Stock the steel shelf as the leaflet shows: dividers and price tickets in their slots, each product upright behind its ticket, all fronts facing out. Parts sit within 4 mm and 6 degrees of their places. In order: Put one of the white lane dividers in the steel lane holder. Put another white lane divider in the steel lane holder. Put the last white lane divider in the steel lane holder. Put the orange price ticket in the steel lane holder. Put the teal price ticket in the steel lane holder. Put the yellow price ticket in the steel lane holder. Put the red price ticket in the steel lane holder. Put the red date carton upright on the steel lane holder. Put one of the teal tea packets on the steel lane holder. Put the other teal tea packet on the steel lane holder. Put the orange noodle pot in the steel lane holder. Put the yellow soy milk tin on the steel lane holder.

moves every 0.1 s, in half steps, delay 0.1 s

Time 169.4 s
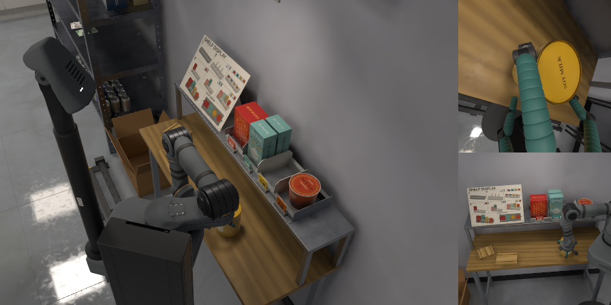C543 R505857530555581518578442523128e463738519

R483446494
R485450495
R488460497
R494478499
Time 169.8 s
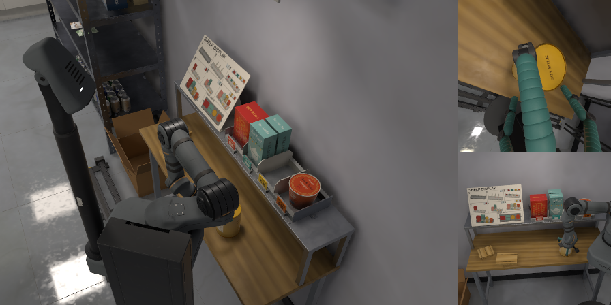C543 R501846529555582518578442524128e460727516

hold
R503500499
hold
hold
R502498501498500499500
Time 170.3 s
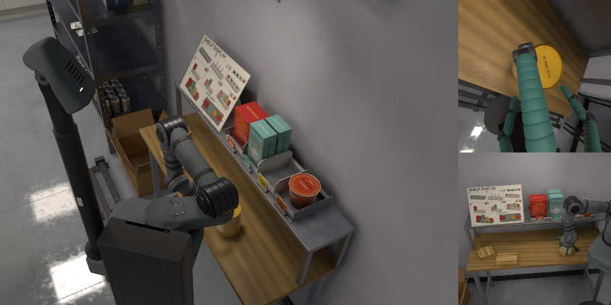C543 R502845529555581518578442523128e460727517

R506492501496502500500
R514484498494504499500
R521478497491508500500e528474511
R525470494488510501500
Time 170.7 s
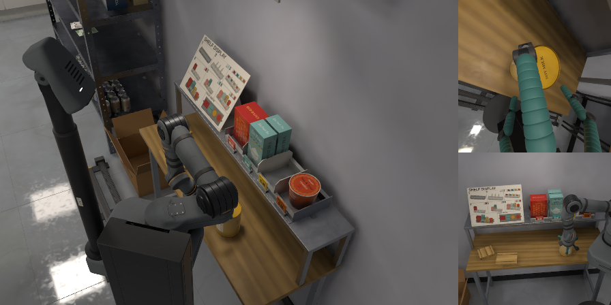C543 R504843528556582513578443524128e463723519

R528464491486512502500
R530460487482514505500
R526456486481516509500
R523454484482516511500e560446503
